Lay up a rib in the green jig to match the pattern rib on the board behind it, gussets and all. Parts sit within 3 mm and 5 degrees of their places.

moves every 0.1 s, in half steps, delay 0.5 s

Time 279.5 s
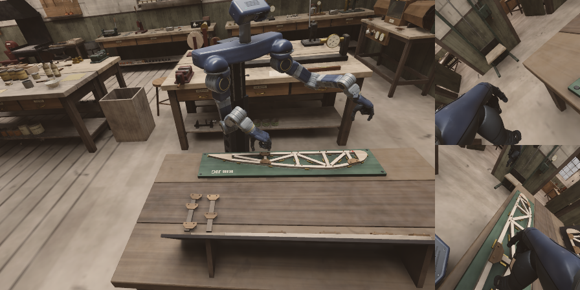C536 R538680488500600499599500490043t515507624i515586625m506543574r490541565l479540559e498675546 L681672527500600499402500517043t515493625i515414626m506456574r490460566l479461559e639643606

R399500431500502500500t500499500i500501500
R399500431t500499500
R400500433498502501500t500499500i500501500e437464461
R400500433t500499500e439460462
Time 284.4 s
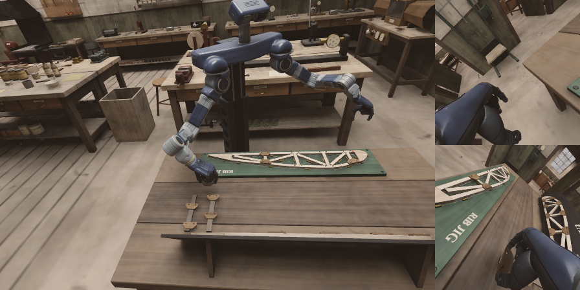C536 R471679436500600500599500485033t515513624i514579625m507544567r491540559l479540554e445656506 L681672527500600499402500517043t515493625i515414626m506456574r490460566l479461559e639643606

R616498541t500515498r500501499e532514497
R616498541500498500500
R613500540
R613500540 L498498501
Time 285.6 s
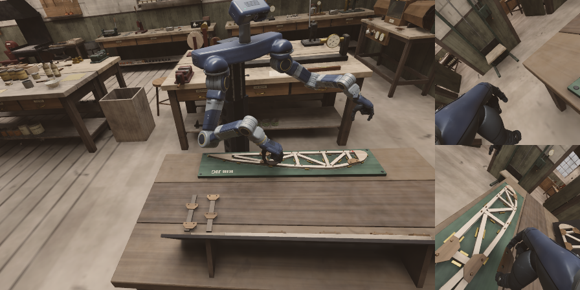C536 R548679461499600500599501488033t515513624i514579625m507545563r490542556l478542551e470667502 L681672527500600499402500517043t515493625i515414626m506456574r490460566l479461559e639643606

R614498538
R614498538
R614498538499498498500
R609500536e591458489
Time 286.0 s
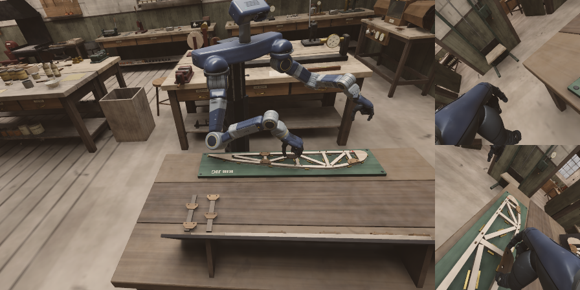C536 R577679471499600501599501489033t515513624i514579625m507545563r490542556l478542551e482663490 L681672527500600499402500517043t515493625i515414626m506456574r490460566l479461559e639643606

R578514525
R543528514
R515522503
R502506499
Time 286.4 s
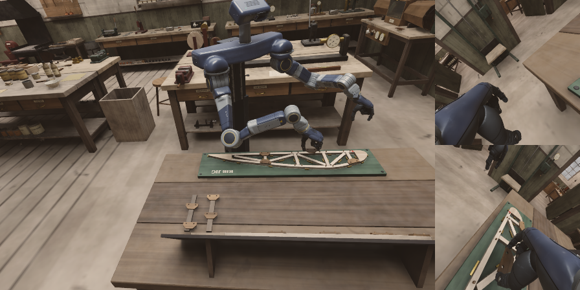C536 R599679479499600500599501490033t515513624i514579625m507545563r490542556l478542551e501656482 L681672527500600499402500517043t515493625i515414626m506456574r490460566l479461559e639643606

hold
hold
hold
hold
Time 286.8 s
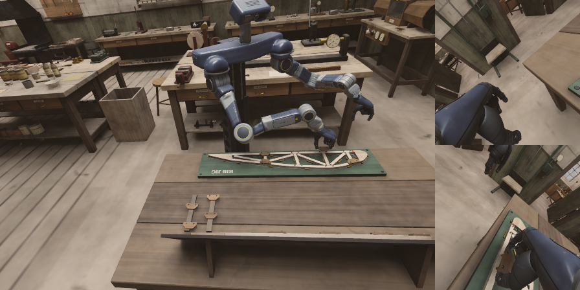C536 R618683485499600500600501491033t515513624i514579625m507545563r490542556l478542551e516650482 L681672527500600499402500517043t515493625i515414626m506456574r490460566l479461559e639643606

R496498500
hold
R496498500
hold
hold
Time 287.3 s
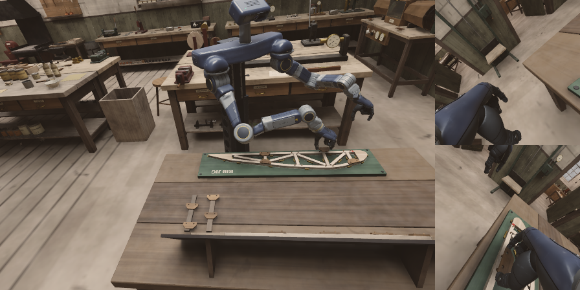C536 R618684485500600500600500491033t515513624i514579625m507545563r490542556l478542551e516651482 L681672527500600499402500517043t515493625i515414626m506456574r490460566l479461559e639643606

R496508500
R494518501500498500500
R494518501
R496512502t500511499i501488499r500501500
Rt500504500i501496500
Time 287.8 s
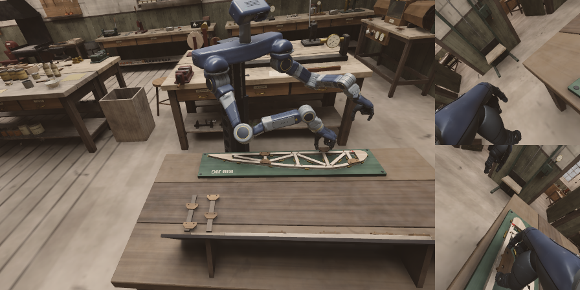C536 R618683485500600500600500491033t515513624i514579625m507545563r490542556l478542551e516651482 L681672527500600499402500517043t515493625i515414626m506456574r490460566l479461559e639643606

Rt500499500i500501500r500499500
Rt500498500i500502500r500499500
Rt500497500i500503500
Rt500496500i500504500
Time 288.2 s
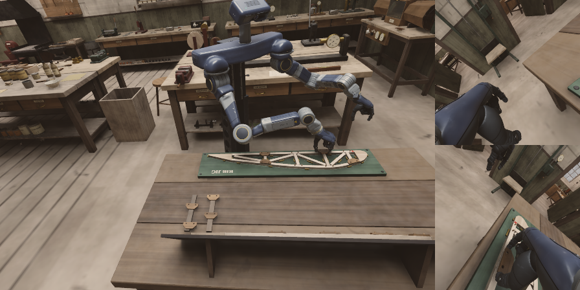C536 R617687485500600500600500492033t515513624i514579625m507545563r490542556l478542551e515652483 L681672527500600499402500517043t515493625i515414626m506456574r490460566l479461559e639643606

Rt500496500i500505500m500499505r500500503l500499501
Rm500500506r500499504l501498505
R496494500m500500506r500499507l500499504
R488472495499506498500i501500500m500500506l500499503
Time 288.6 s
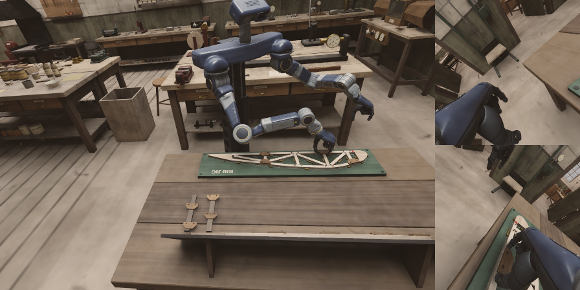C536 R617687485500600500600501492037t515511624i514581626m507545563r490542556l478542551e515652483 L681672527500600499402500517043t515493625i515414626m506456574r490460566l479461559e639643606

R476452488499514498500i501500500m500499505r500499504l500500502
R441460470500534500500r500500502
R409478450501554502500i500501500r500500502l500500502
R391492442500566500500m500500501e431536515
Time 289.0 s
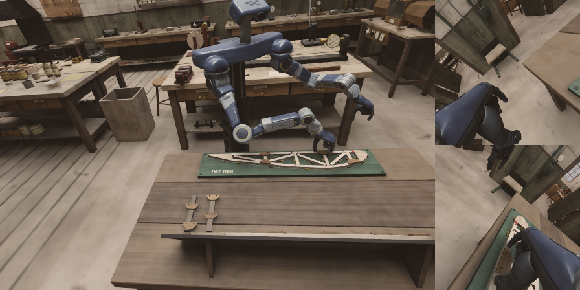C536 R617687485499600500600501492043t515507624i514586626m507544568r490541560l479540554e515652483 L681672527500600499402500517043t515493625i515414626m506456574r490460566l479461559e639643606

R387498439500568500500l500500502
R387500439501568502500
R389500438501570502500t500499500i500501500
R389502438499570503500
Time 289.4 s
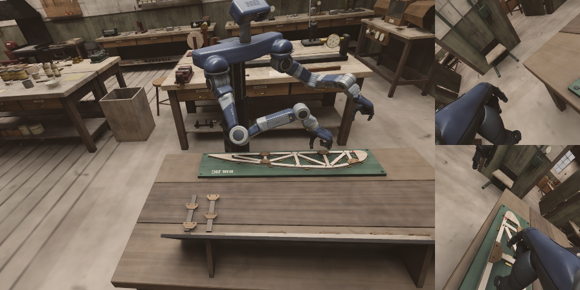C536 R609680480500600500596500473043t515507624i515586626m507543573r490540565l478540557e511653483 L681672527500600499402500517043t515493625i515414626m506456574r490460566l479461559e639643606

R387502439499570503500l501499501e466520529
R387500439501568502500e470514525
R387500439501568502500i500501500e477510521
R387502439499570503500e483508515
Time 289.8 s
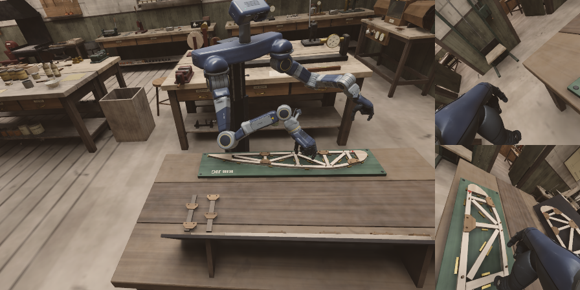C536 R585679466501600500571500430043t515507624i515587626m507543574r490540566l478540559e496662488 L681672527500600499402500517043t515493625i515414626m506456574r490460566l479461559e639643606

R387502439499570503500t500499500e486504507
R387500439501568502500e488500499
R387500439501568502500e490496494
R386502437501570502500e493492486
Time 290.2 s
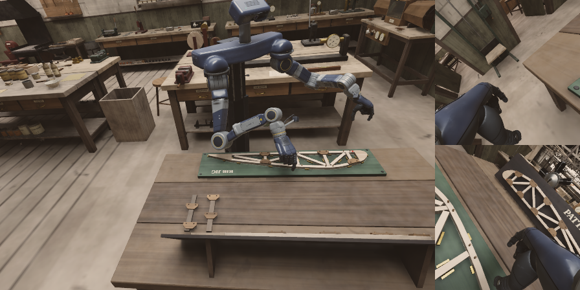C536 R564679455501600500533500406044t515506624i515588626m507543574r490540566l479539560e488667496 L681672527500600499402500517043t515493625i515414626m506456574r490460566l479461559e639643606

R388500436499570503500t501499500i500501500e493488479
R389500438499568503500e492484472
R389500438500568500500t500499500e491480466
R390500440500568500500e493474461
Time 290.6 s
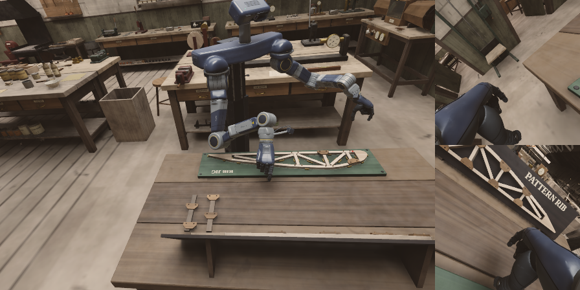C536 R537679440501600500476500403045t515505624i515588626m507543574r490540566l479539560e484668498 L681672527500600499402500517043t515493625i515414626m506456574r490460566l479461559e639643606

R390498440501568502500t500499500i500501500
R390498440499568503500
R390500440498568501500
R394506443498564501500
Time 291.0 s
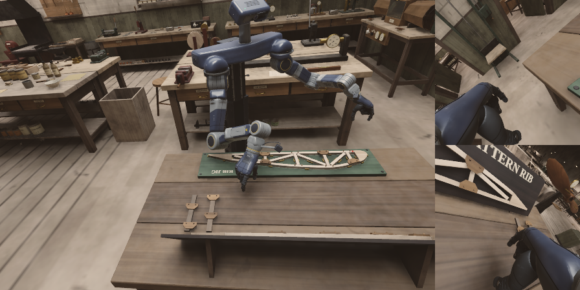C536 R513679426500600500430500428046t515505624i515589626m507543574r490540566l479539560e483666495 L681672527500600499402500517043t515493625i515414626m506456574r490460566l479461559e639643606

R405516448498558501500t500499500
R438532467498538501500
R470544486498518501500
R492532497
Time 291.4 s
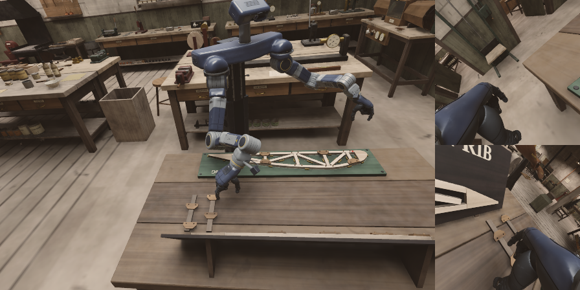C536 R492679414500600501406500466047t515504624i515590626m507543574r490540566l479539560e482659485 L681672527500600499402500517043t515493625i515414626m506456574r490460566l479461559e639643606

hold
hold
hold
hold
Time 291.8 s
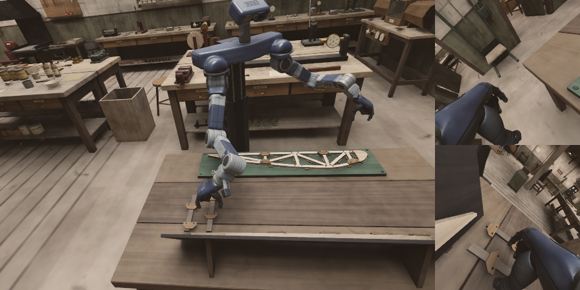C536 R472685403500600500400500508048t515504624i515590626m507543574r490540566l479539560e482650476 L681672526500600499402500517043t515493625i515414626m506456574r490460566l479461559e639643606

hold
hold
hold
hold
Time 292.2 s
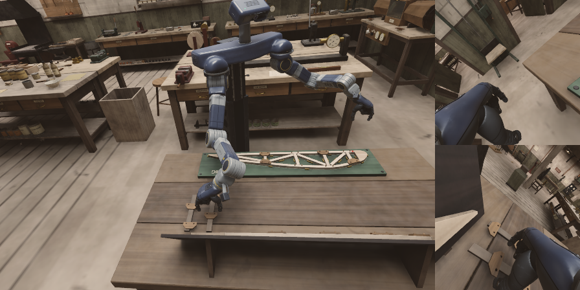C536 R472687403500600500400500509048t515503624i515590626m507543574r490540566l479539560e482650476 L681672527500600499402500517043t515493625i515414626m506456574r490460566l479461559e639643606

R501514502 L504500503500508500500
R502530504 L511502503500520500500i501501500
R500534504 L521504505500534500500t500495500i501505500m500500499r500500499l500500499
R499526503t500504500i500497500 L530508505500550500500t500502500i500499500m499500500r500500501l500500501
R498514501t500505500i500496500 L537510506500562500500t500502500m499500500e498480535
Rt500505500 L541510506500570500500t500504500i500496500m500500501r500500501l500500501e504472529
Rt500505500i500496500 L544510506500572500500i500498500e508474516
Rt500504500i500496500 L545510508497574499500t500502500i500498500e515478499
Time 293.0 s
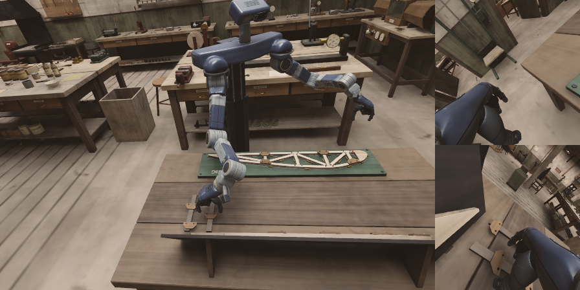C536 R472691403500600500400500509048t515503624i515590626m507543574r490540566l479539560e483651477 L682672527500600500403500524043t515493625i515414626m506456574r490460566l479461559e638643608

Rt500504500i500496500 L544510506497574499500e522480482
Rt500504500i500496500 L544510506497572499500i500498500e530480462
Ri500496500 L543510505498572501500e536476443
Rt500503500i500496500 L541508506499572498500t500501500e539470428
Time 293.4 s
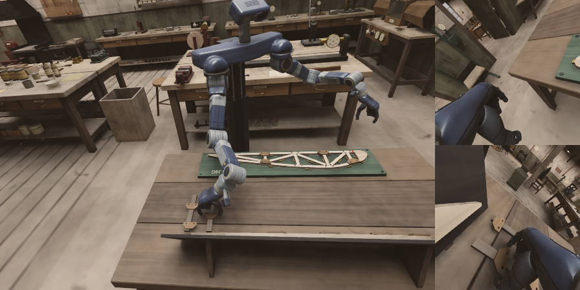C536 R472694403500600500400500509042t515508624i515587626m507543574r490540566l479539560e483652477 L690674527499600501423499563044t515494625i515413626m506456574r490460567l479461560e638639614

Rt500503500l500500499 L533506503499562498500e536466425
R498496501t501509499i501491499m500500497r500500497l500500498e495494494 L526506502499548498500
R499478503t501514498i501486498l501500497 L518504504499532498500
R496458502m500500497r500500497 L509500504500518500500
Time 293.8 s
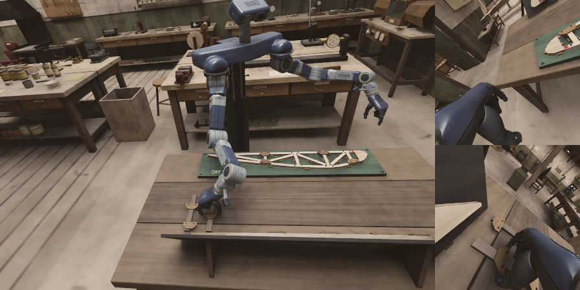C536 R472694403500600500400500509035t515512624i515582626m507543574r490540566l479539560e483652477 L700677529499600501467499594047t515495625i515411626m506456575r490460567l478461560e642634611

R496440502t500516498i501485498m500500497r500500497l501501497 L502498504500508500500
R496432502502500499500m500500497 L499498503
R499440503m500500497r500500497l500500498
R499456503m500500497r500500497l500500498
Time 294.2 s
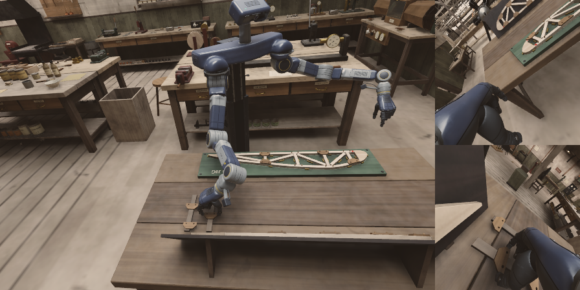C536 R472694403500600500400500509034t515513624i515580626m507543574r490540565l479539559e482652477 L708679529500600500512500599048t515496625i515410626m506456575r490460567l478461560e650628596

R498478501
Rt501516498m500500497r499501497l500501498
hold
hold
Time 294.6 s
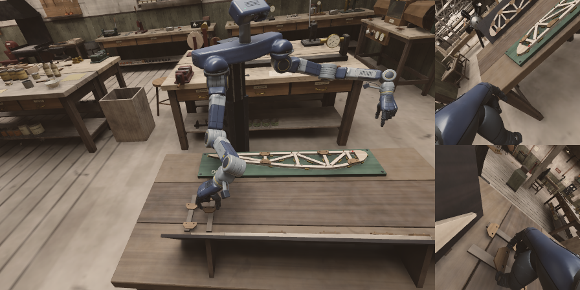C536 R472682403500600500400500509033t515514624i515580625m507543569r491540561l480540555e481649475 L709679529500600500521500598048t515496625i515410626m506456575r490460567l478461560e651625591

Rm500501498r500501499l500501499
hold
L496498502
Rm500501499r500501499l500501499
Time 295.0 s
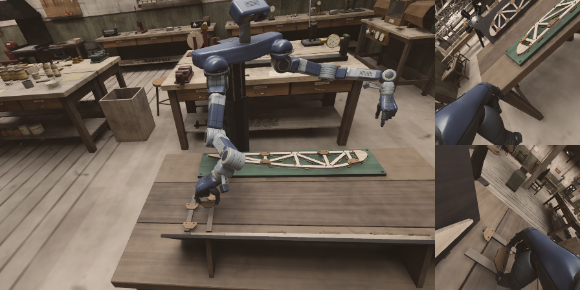C536 R472677403500600500400500509033t515514624i515580625m507543565r490541558l479540553e481647474 L709679529500600500520500598048t515496625i515410626m506456575r490460567l478461560e651625591

hold
L496498502
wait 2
B499500497
B496498487
B491496472
B486495457
B482494445
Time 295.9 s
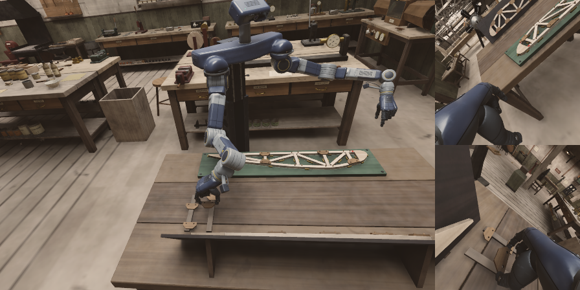C536 R472677403500600500400500509033t515514624i515580625m507545563r490542556l478542551e481647474 L709679529500600500520500598048t515496625i515410626m506456575r490460567l478461560e651625592

B480493436
B478492430
B477492428
B478492430
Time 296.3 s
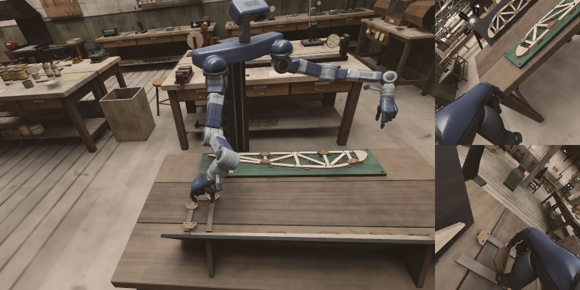C536 R465677406500600500401499513033t515514624i515580625m507545563r490542556l478542551e475647477 L706680523499600500524500597048t515496625i515410626m506456575r490460567l478461560e650626588

B480493435
B482494443
B485495454
B490496467
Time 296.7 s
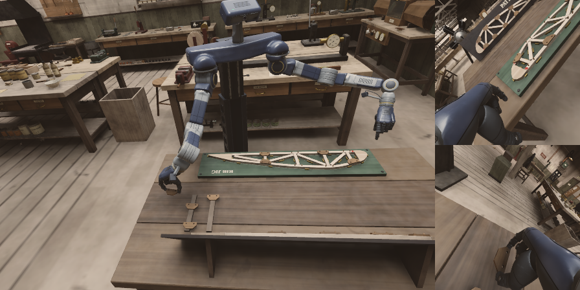C536 R426677427500600500405500531033t515514624i515580625m507545563r490542556l478542551e451648494 L686679497500600500542500591048t515496625i515410626m506456575r490460567l478461560e644626570

B495498482
B499499492
B502498492
B504496482
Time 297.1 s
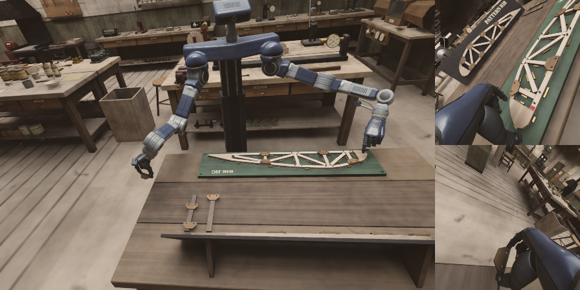C536 R392677456500600500413500549033t515514624i515580625m507545563r490542556l478542551e429647516 L660679473500600500559500581048t515496625i515410626m506456575r490460567l478461560e633625553

B506494471
B508492462
B510490454
B511489445
